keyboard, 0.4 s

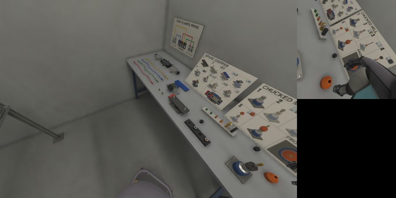R 616 530 37, 0 100 -1, 58 1 81, 55, tips 12 6 104, 20 73 106, 5 73 105, -9 34 55. Base. Camera 656, 0 75 66, 100 0 0

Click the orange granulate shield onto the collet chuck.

> d3 f41 s2 q3
